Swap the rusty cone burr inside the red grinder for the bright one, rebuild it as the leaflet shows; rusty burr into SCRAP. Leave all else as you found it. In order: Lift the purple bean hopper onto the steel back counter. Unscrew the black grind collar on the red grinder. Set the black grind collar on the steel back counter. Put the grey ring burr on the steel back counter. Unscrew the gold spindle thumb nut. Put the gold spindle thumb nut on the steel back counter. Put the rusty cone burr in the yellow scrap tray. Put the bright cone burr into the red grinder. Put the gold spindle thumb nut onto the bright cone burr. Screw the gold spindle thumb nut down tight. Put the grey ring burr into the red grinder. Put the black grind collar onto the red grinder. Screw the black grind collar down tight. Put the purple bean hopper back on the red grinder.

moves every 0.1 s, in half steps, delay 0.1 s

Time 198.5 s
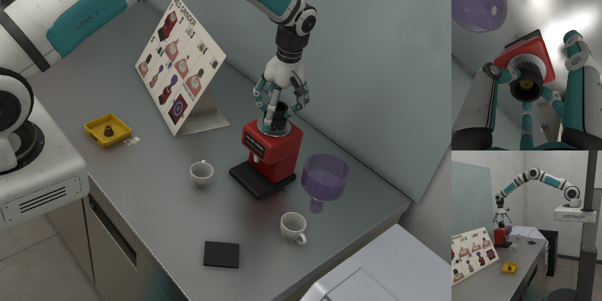C541 R551681502499600500431500572048t500470646i589471645m519526646r481527646l411471645e482567447

R500498498500604498500
R500498498500602498500
R500500498500602500500
R500500498500602500500
R501500496500602500500
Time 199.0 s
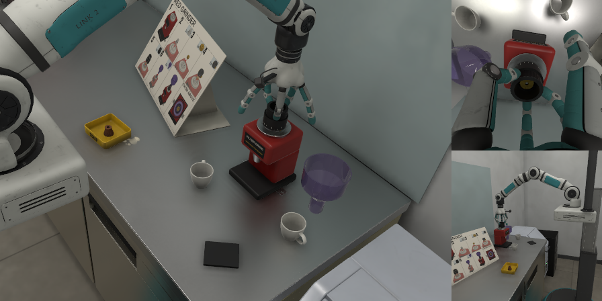C541 R550681502500600500513500599048t500470646i589471645m519526646r481527646l411471645e482567447

R501500496502602500500
R503500497502602500500
R503498497500604500500
R501498496500604500500
R501500496500602500500
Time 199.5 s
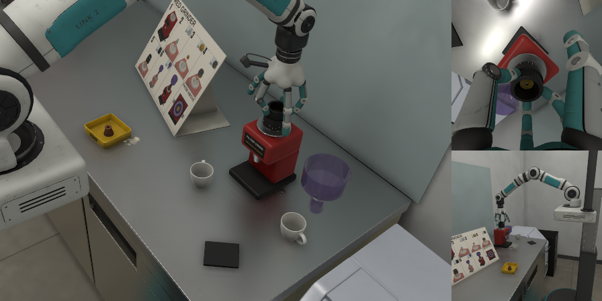C541 R550681502500600500590500544047t500470646i589471645m519526646r481527646l411471645e482567447

R501500496500602500500
R501500496500602500500
R501500494500602500500
R501500494500602500500
R501500494500602500500
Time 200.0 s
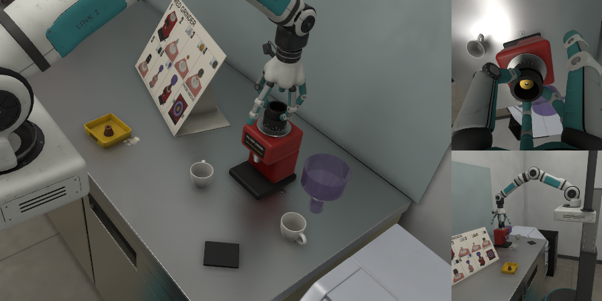C541 R550681503500600500581500441047t500469646i589471645m519526646r481527646l411471645e482567447

R501500494500604500500
R499500494500604500500
R499500496500602500500
R499500496500602500500t500520491m487486492r511484492
R499500496500602500500t500507498m496495498r504494498
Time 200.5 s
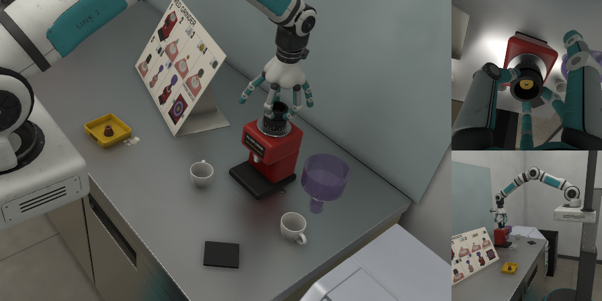C541 R551682502500600500494500400047t500469646i589471645m519526646r481527646l411471645e482567447

R499500496500596500500t500499500m501500500r500501500
R499500496500558500500
R499500496498520500500m500501500r500501500
Rt500500499m500501500
R500500498500492500500t500498500m501503500r498502500
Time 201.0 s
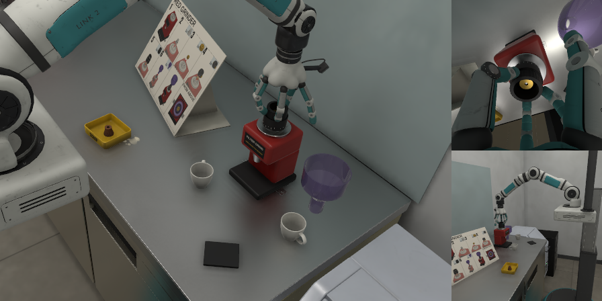C541 R551682502500600500434500425051t500467647i589471645m520526646r480528646l411471645e482567447

R499498496500456500500t500493500i508498496m504506500r496505500l492497496
R499498496500418500500t500492500i513496492r495506500l487496492
R500498498502400500500t500495500i513496492m502503500r498503500l483494489
R500498498502398500500t500499500i513496491l485495489
R498496498500398500500i511496492r501499500l489496491
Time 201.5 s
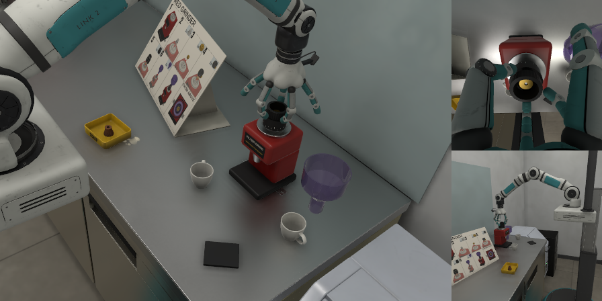C541 R551682502500600500481500402065t500459647i600468639m523532646r476533647l400468639e482568447

R498496498500398500500i509497493l493498494
R498498498500400500500
R501498496500400500500i503499497
R501498496500398500500
R498498498502398500500
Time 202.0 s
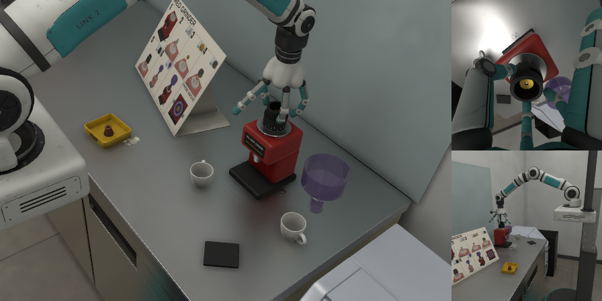C541 R551682502500600499571500430064t500460647i612464630m523532646r477532647l388464630e482567447

R498498498502400500500
R501498496500400500500
R501498496500400500500i503499497
R498498498500398500500
R498498498500398500500
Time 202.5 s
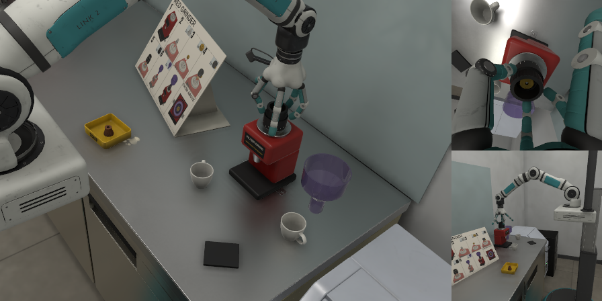C541 R551682502500600500599500510064t500460647i611464631m523532646r477532647l388464630e482567446

R498498498500400500500
R498498498500400500500
R498498498500398500500
R499498496500398500500
R501498496500400500500
